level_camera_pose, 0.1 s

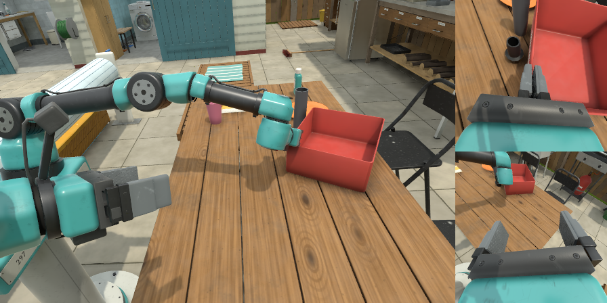R -135 233 278, 75 29 60, 66 -33 -67, 94. L 178 484 790, 45 49 75, 85 2 -52, 4. Camera 610, -5 56 83, 100 8 0
R466558320575529560566467433094 L544621447545549575585502448004

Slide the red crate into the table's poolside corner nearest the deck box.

L544621446545549574585502447000
